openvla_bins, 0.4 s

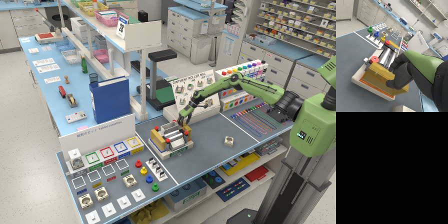R 113 82 1705, -10 82 56, -84 23 -49, 26, tips 15 26 124, 24 67 125, 6 67 125, -10 43 57. Base. Camera 1209, 5 -81 -58

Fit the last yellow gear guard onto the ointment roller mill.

128 131 130 131 126 130 31 128 128 128 128 128 128 128 128 128 128 128 128 128 128 128
